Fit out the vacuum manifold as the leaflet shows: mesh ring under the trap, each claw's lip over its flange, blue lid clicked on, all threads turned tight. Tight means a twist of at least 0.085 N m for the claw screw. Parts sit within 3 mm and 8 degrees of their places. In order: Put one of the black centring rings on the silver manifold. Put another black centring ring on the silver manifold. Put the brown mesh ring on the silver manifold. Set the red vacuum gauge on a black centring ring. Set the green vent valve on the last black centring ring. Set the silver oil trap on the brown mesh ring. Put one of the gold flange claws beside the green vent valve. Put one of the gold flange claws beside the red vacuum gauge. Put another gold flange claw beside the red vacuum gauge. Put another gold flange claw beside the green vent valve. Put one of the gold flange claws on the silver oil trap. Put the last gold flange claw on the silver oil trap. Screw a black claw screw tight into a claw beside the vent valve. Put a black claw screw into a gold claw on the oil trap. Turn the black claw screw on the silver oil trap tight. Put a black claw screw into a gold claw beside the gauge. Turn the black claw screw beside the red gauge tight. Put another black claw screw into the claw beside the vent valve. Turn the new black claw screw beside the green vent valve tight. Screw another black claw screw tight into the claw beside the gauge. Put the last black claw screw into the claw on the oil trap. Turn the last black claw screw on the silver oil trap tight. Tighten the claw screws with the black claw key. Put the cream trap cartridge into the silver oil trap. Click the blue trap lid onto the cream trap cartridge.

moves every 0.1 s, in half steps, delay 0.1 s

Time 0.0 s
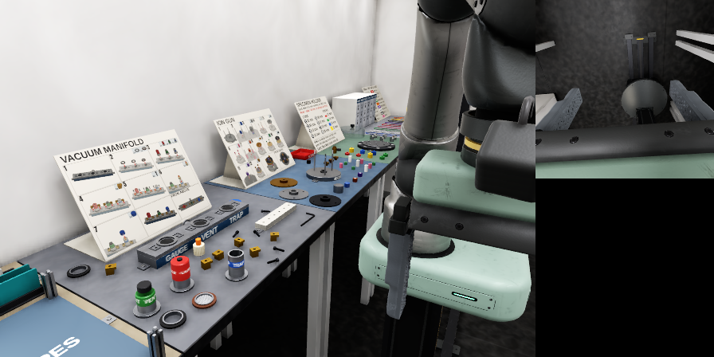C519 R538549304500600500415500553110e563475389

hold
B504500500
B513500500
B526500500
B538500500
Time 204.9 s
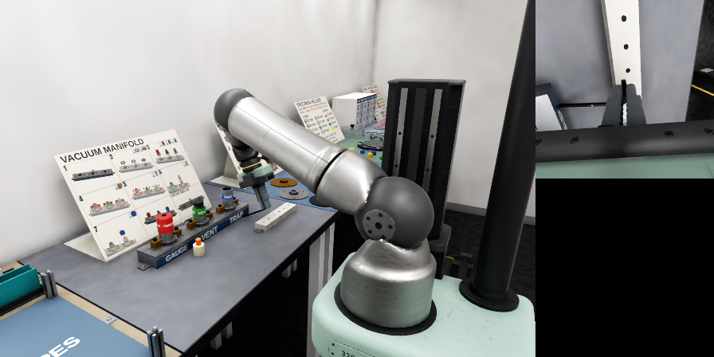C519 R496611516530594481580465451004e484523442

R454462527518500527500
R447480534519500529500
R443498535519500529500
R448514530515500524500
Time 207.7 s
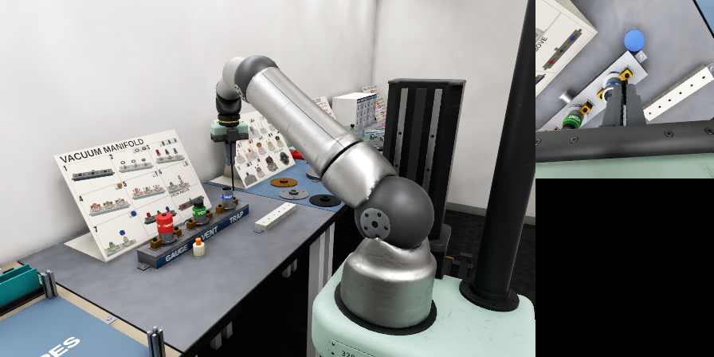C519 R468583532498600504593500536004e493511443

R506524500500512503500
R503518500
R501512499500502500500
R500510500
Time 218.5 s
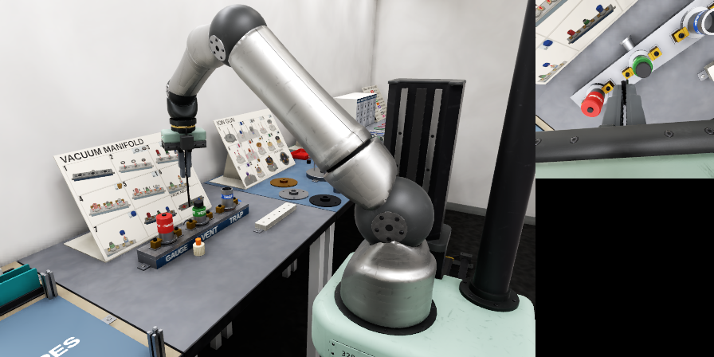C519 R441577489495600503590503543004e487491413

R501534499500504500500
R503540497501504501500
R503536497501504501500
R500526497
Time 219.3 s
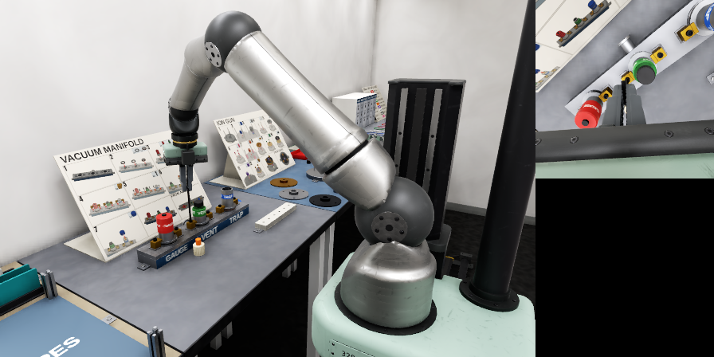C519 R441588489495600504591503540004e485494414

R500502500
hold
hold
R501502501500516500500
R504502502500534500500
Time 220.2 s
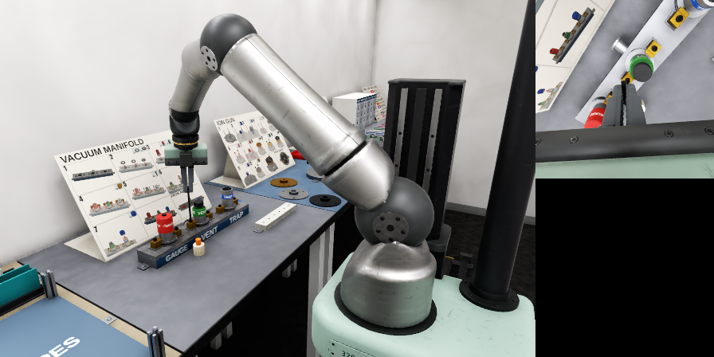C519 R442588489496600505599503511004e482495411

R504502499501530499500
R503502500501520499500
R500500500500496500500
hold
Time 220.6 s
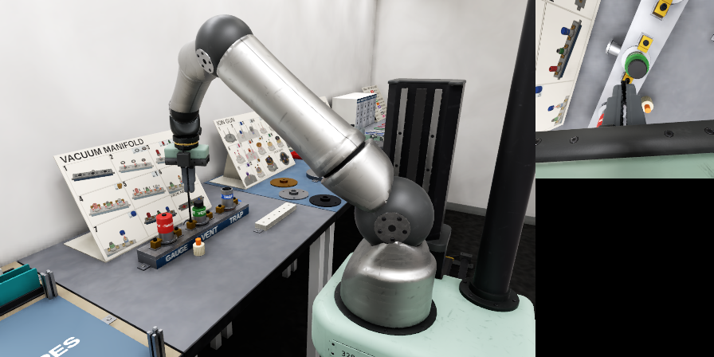C519 R443588489497600506600503495004e482495410

hold
R500500500500500500500
hold
R499500501500498500500
R497500500500486500500
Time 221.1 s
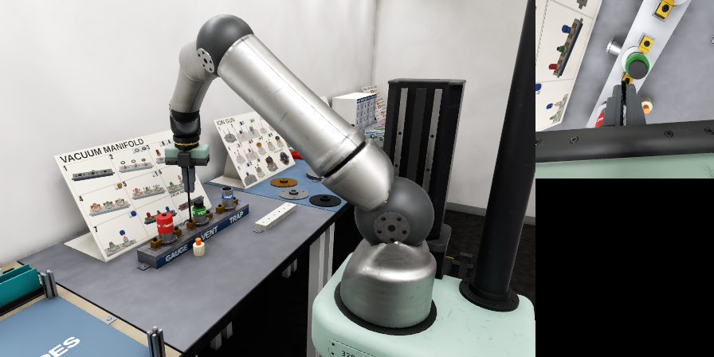C519 R443588489497600506600503498004e482495410

R494498500500476500500
R496488498500482500500
R496478496499492501500
R485470478499486501500
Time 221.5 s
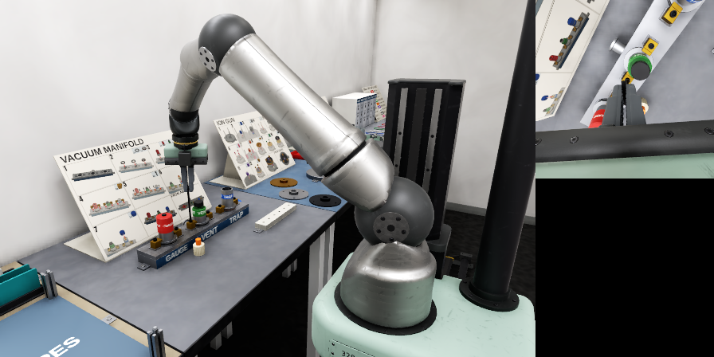C519 R442586489496600505599503511004e483494411

R473464463500476500500
R466464455501472499500
R468468458500474500500
R480480470500482500500
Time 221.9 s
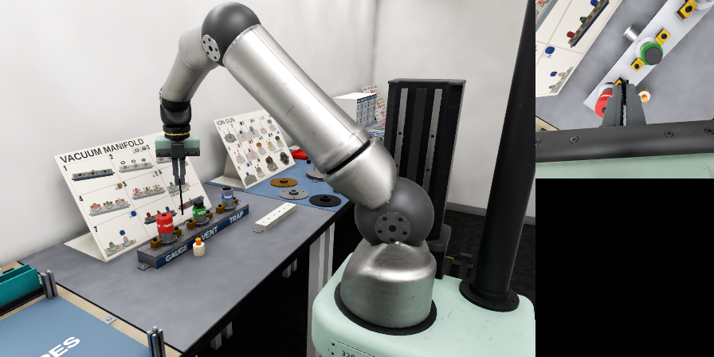C519 R436579481495600505596503528004e485490406

R488494484499490499500
R492500494
R499500499500498500500
R501500499
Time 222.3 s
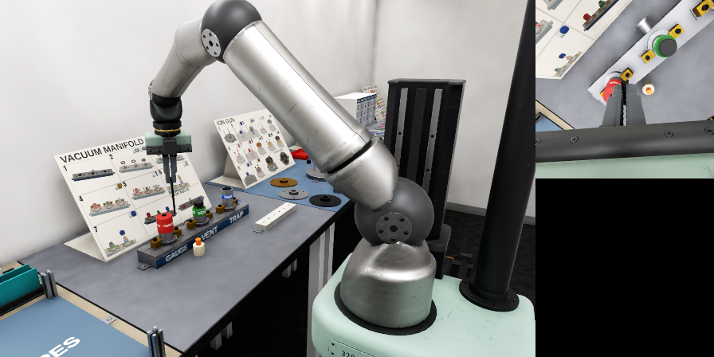C519 R434577478496600504594503535004e485490405

hold
hold
hold
hold
hold
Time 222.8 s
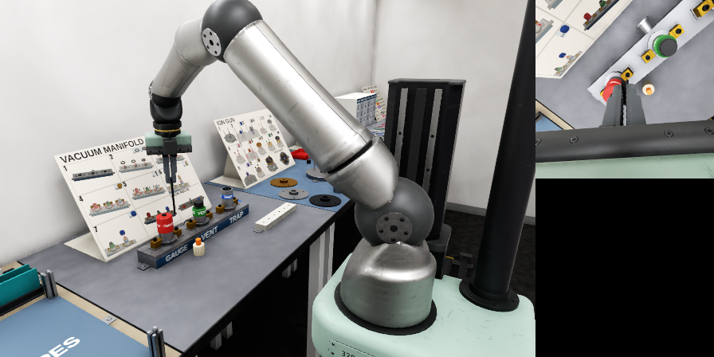C519 R434577478495600504594503535004e485489405

hold
R500518497
R500534497
R500540497
R503536497501500501500
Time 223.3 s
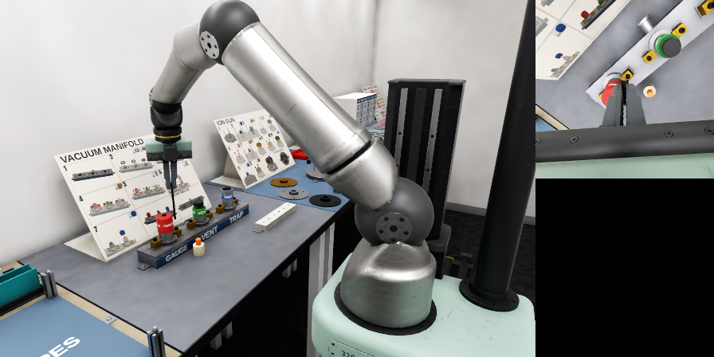C519 R434583477496600504594503535004e484491405

R503526497
R500514497
R499510499
R500510500
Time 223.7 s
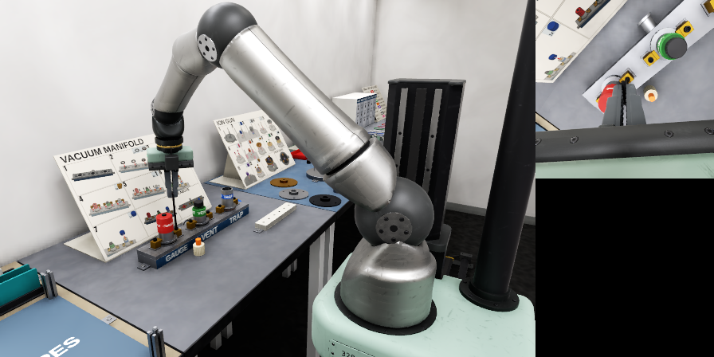C519 R434587477495600505594503535004e483492405

hold
R500502500
hold
hold
R503502500500516500500
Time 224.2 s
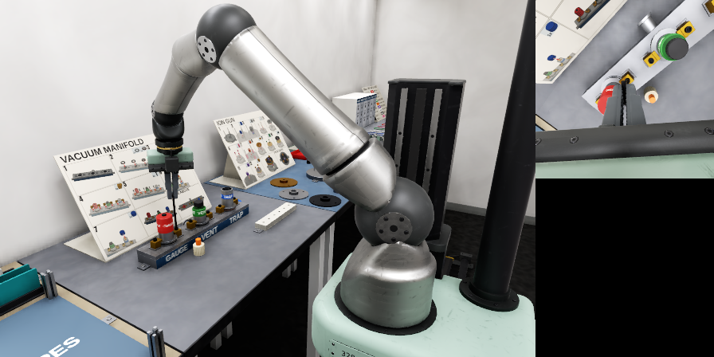C519 R434588477495600505594503535004e483492405

R506502500500534500500
R504502502499538499500
R506502503497538500500
R506502500500540500500
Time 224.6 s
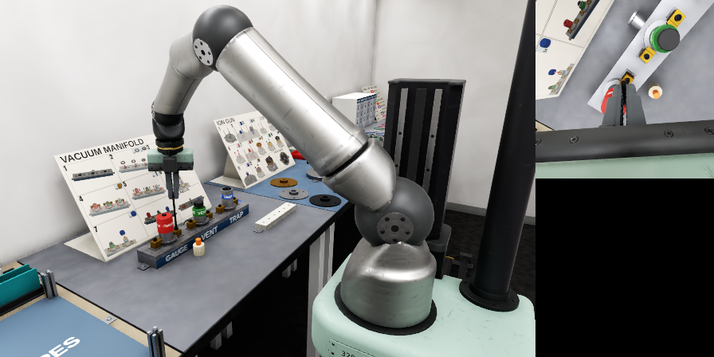C519 R435588477496600505599503510004e481493404

R506502500500538500500
R504502499500530500500
R504502499500520500500
R500500500500500500500
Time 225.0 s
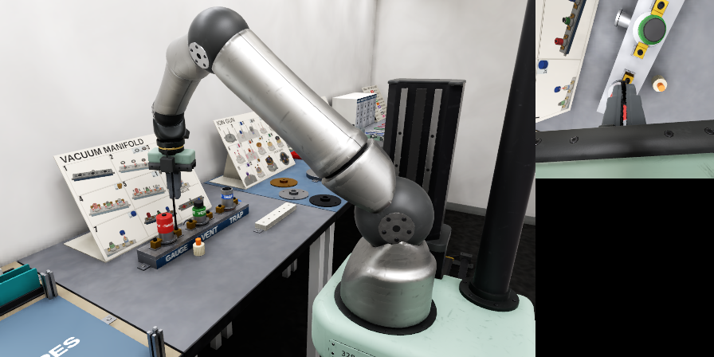C519 R436588477497600507599504489004e480493402

hold
hold
hold
hold
R500500500500498500500
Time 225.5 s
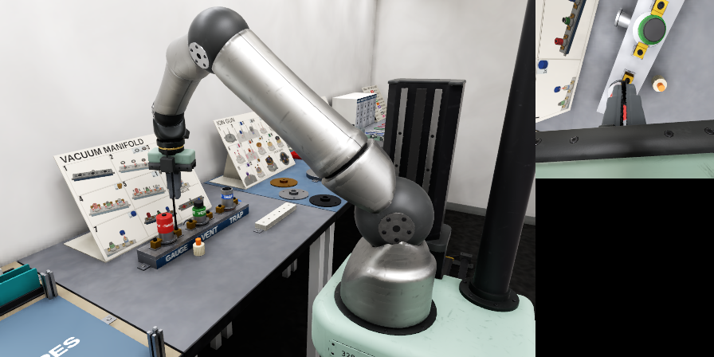C519 R436588477497600506600504492004e480493402

R497500500500486500500
R497498500500476500500
R497484500500484500500
R499464499
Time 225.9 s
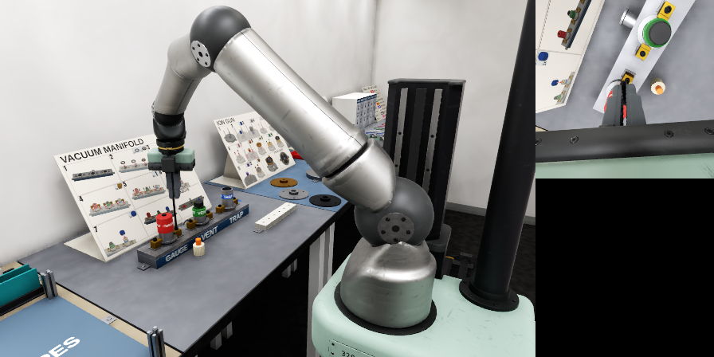C519 R435587477496600506600503503004e481492403

R499442499
R499426499500498500500
R493434490500492500500
R482454476500484500500
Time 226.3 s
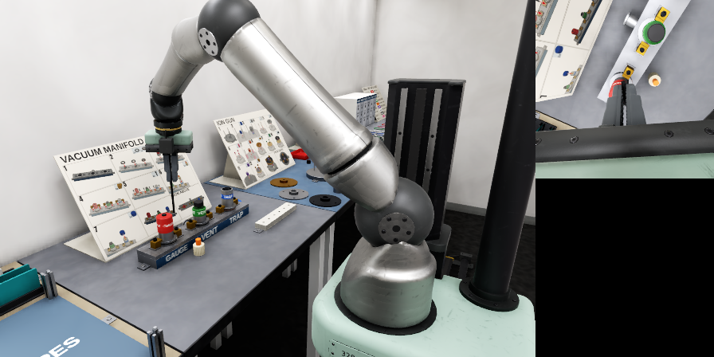C519 R435573476496600506600504506004e486488401

R462478454499470499500
R452494435499458499500
R458512441500462500500
R470526460500474500500
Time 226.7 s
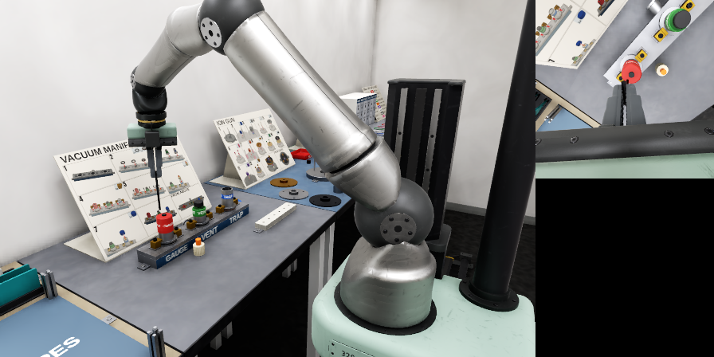C519 R426570464495600505595503532004e486486396

R485536478500486500500
R496534493
R500518500
hold
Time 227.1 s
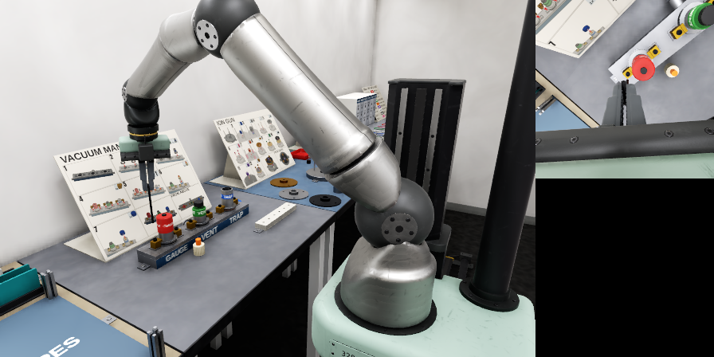C519 R424577462495600504593503538004e484488396

hold
R501500499
R500504500
R501518499
R501534499
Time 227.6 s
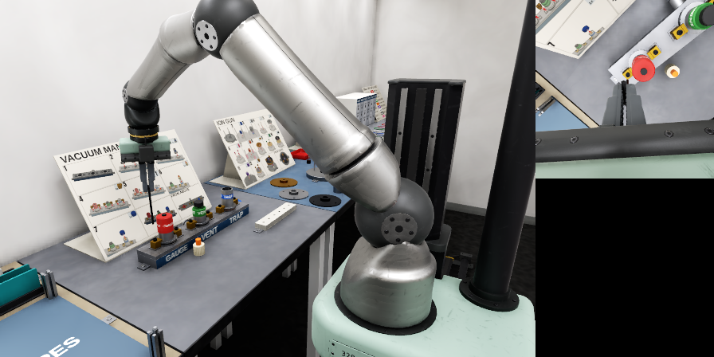C519 R424578462495600504593503538004e484488396

R500540497
R500538497499500499500
R500526500
R500514500
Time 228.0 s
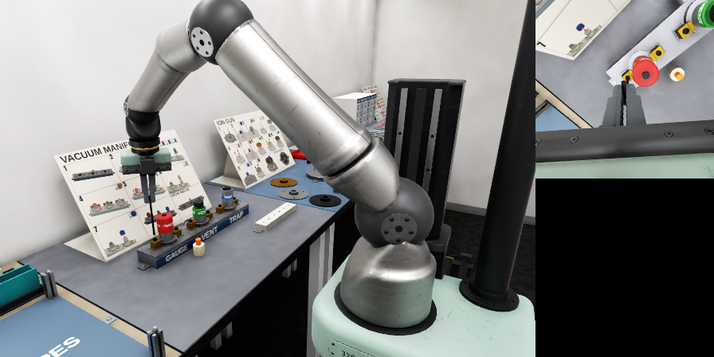C519 R424586461496600504593503538004e481491397

R501510499
R500510500
hold
hold
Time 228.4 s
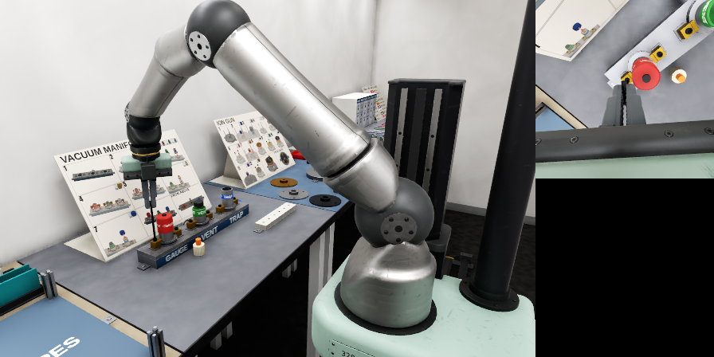C519 R424588461495600504593503538004e481491397

R503502500500516500500
R504502502500532500500
R506502500500538500500
R506502500500540500500
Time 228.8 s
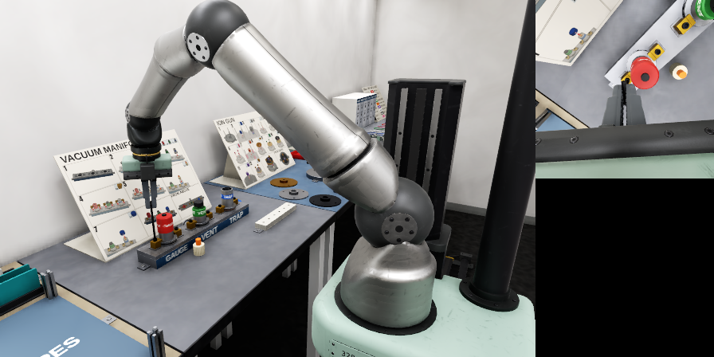C519 R425588461496600504597503523004e480492396

R506502500500540500500
R507502499500540500500
R507502499500540500500
R506504500499538499500
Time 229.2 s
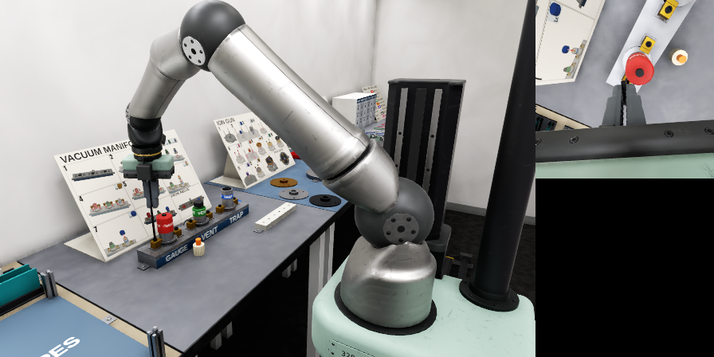C519 R426588461497600506600504495004e479492393

R500500500500500500500
hold
hold
hold
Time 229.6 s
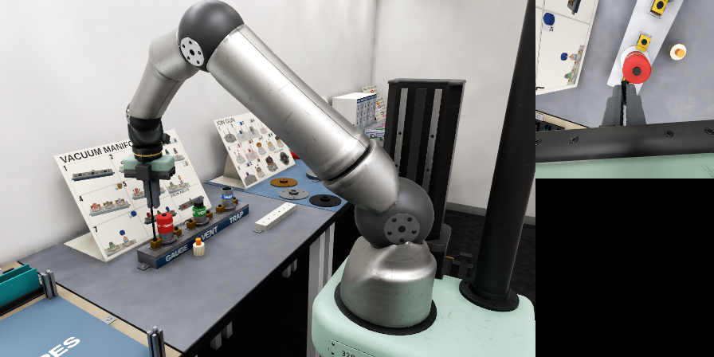C519 R426588461497600506600504491004e479492393

hold
R499500501500498500500
R497500500500486500500
R496498501500476500500
R497484500500484500500
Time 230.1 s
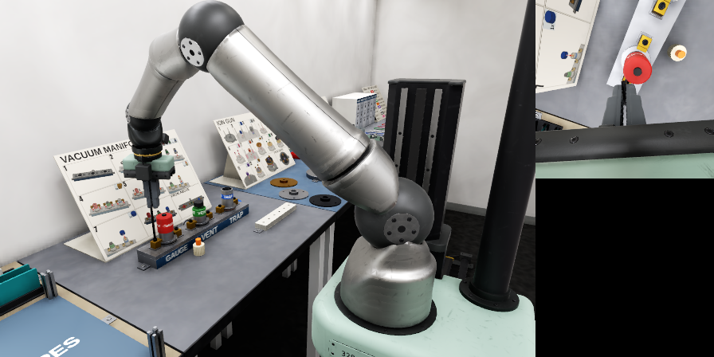C519 R426588461497600506600503498004e479492394

R500464500
R504440502499498501500
R508426506499496501500
R529434516497492503500
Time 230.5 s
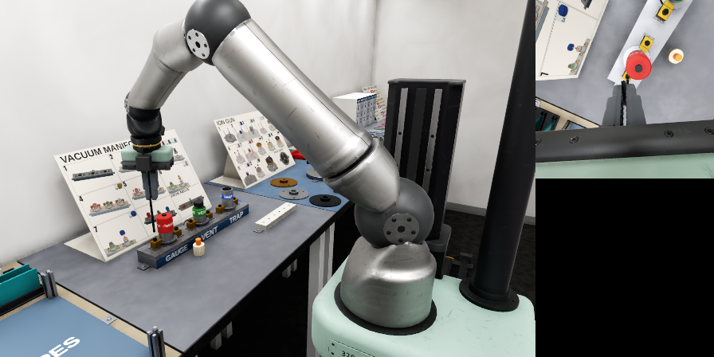C519 R426578462496600505600504504004e484488393

R553454527494488503500
R577476543490480504500
R593494555487474507500
R605500558487472510500
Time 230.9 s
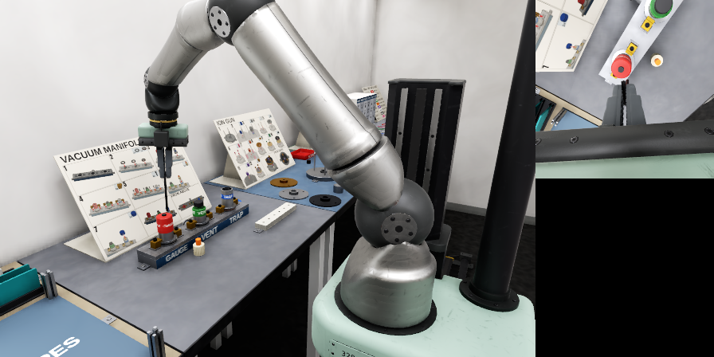C519 R439570469493600499598507516004e494481400

R605500558487472510500
R603500556488472508500
R603500559490474510500
R606500556490474512500
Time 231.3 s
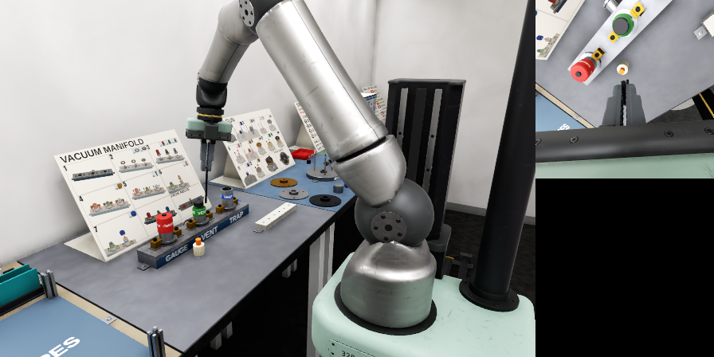C519 R463570482486598488592517535004e504479412

R605500558490472512500
R603500559490472512500
R603500559490474512500
R605500558491474514500
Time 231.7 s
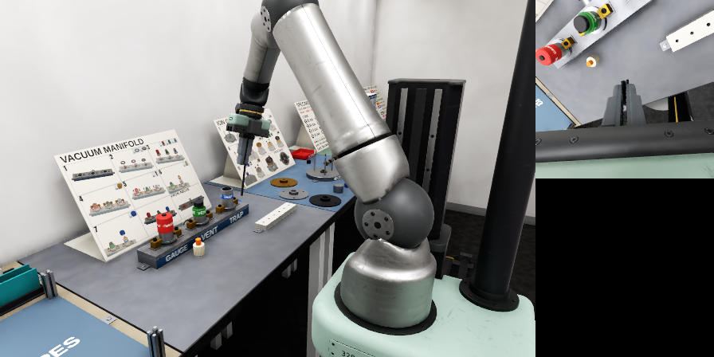C519 R486570495480595477581529551004e511483427

R603500556493474515500
R603502556493474515500
R600504556493474515500
R595508553493478515500
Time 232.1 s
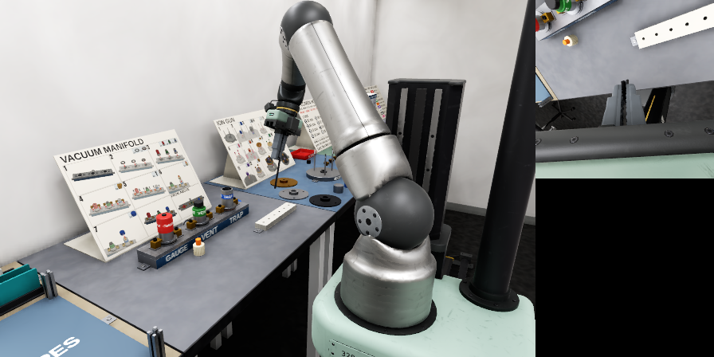C519 R509570507475591466565542564004e521491443

R582518546494482514500
R556546530497488511500
R528570515500494506500
R510582504
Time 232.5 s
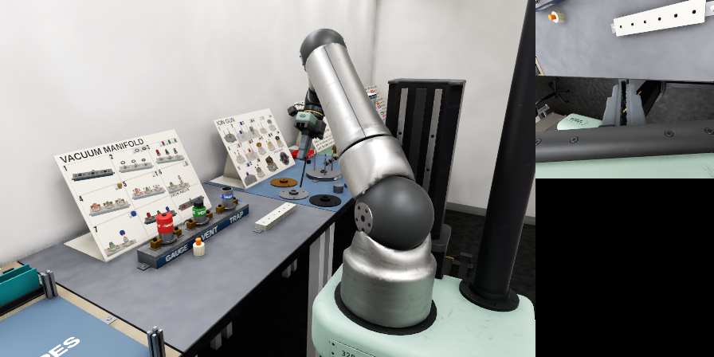C519 R525577516471587459552550569004e529501455

R501586501500498500500
R499588501
R499584501
R500564500
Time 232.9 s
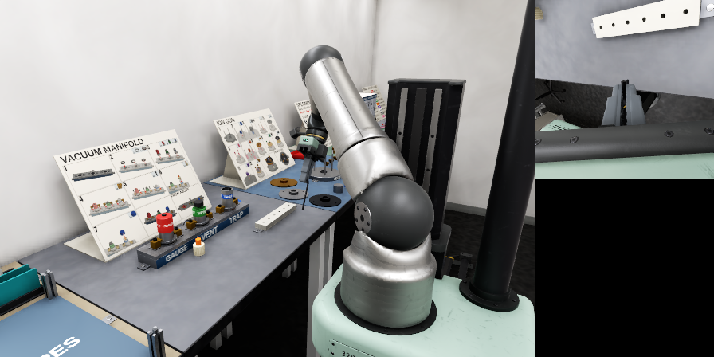C519 R525596516471586459551550570004e528509460

R501546501e484524510
R504532507506500494500e480516505
R510528513513500490500e483504497
R521538525526500484500
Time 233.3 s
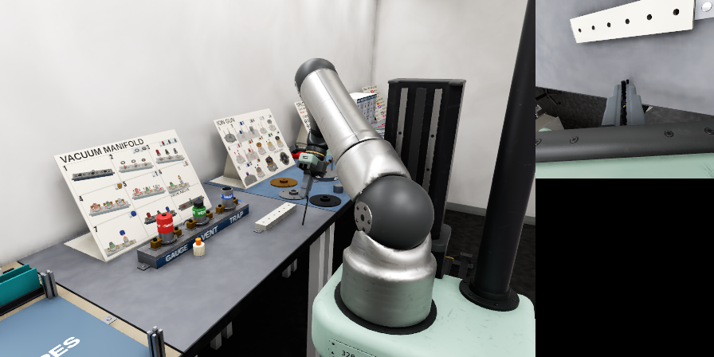C519 R526606518473588462552547571004e525512461

R527552535536498477500
R527558535540496473500
R523560527542496471500
R515548519533498477500
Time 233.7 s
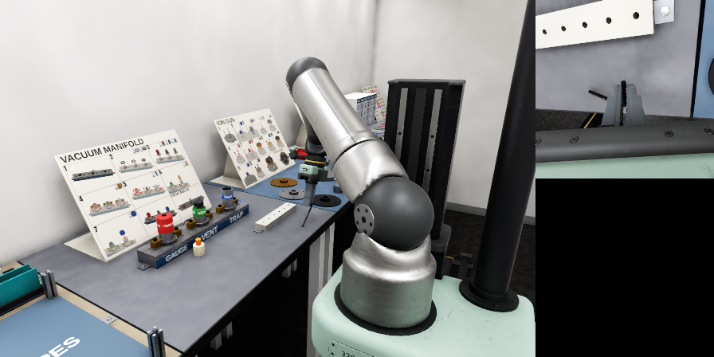C519 R532617524490598485556518581004e518511458

R510532510523500484500
R504516504513500490500
R499504501
hold
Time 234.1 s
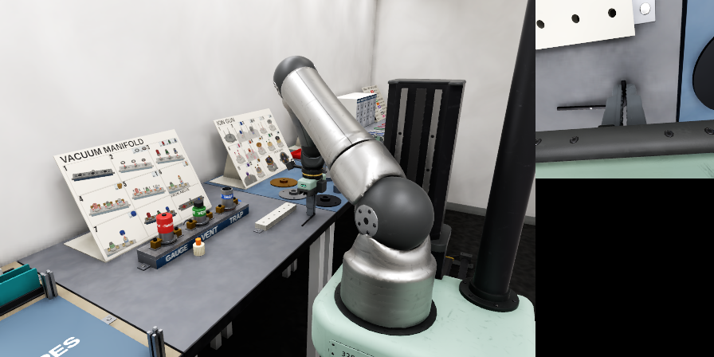C519 R533623526500600500557500582004e514511456

hold
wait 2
R499502501
hold
hold
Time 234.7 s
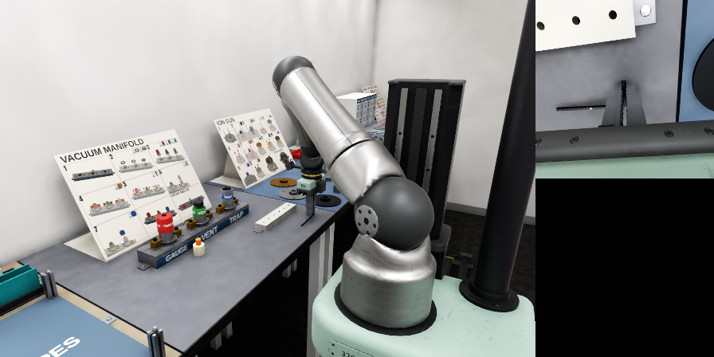C519 R533624526500600499556500583004e514511456

hold
R500500497501500501510
R500500497501500501509
hold
hold
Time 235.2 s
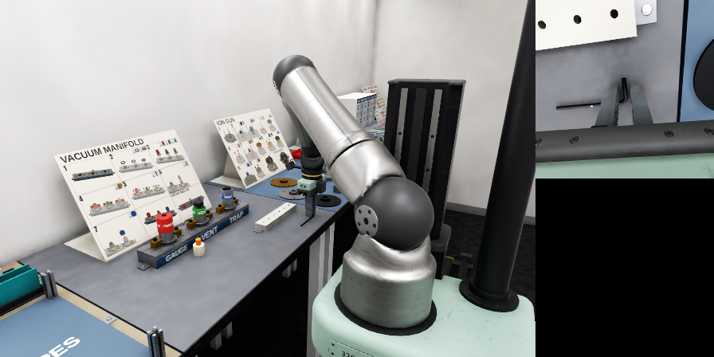C519 R533624526499600500556500583013e514510456

hold
hold
R500484500
R494466497
R475460482
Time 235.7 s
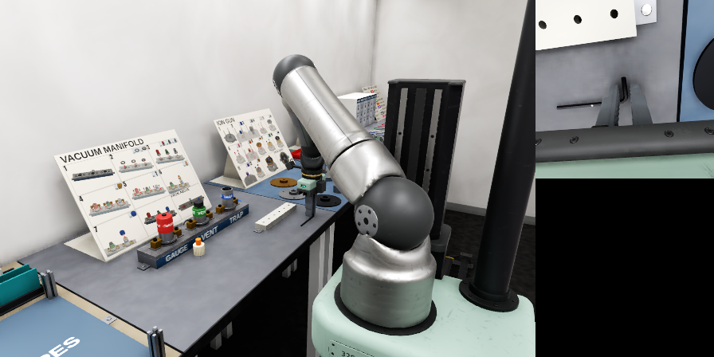C519 R533621526499600500557500582013e514508454

R453464465499498499503
R429474446
R412484434
R403488427500498500500e448466436
